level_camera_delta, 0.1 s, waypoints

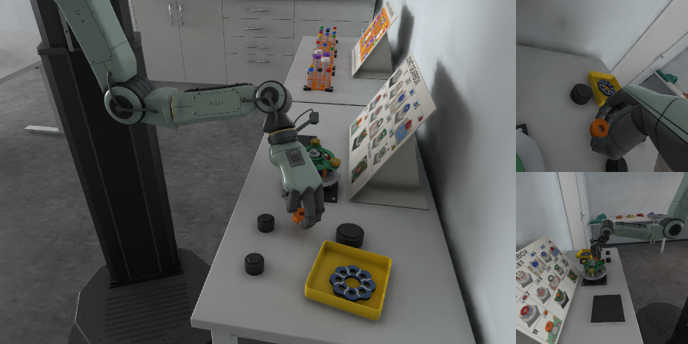R 91 557 690, 0 100 -1, 36 -1 -93, 33, tips 20 30 148, 31 82 150, 8 83 150, -13 50 69. Base. Camera 603, -1 54 84, 100 2 0

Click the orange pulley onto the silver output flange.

R515428564501457500485t501512497i499494499m500496498r500502499 B500500500
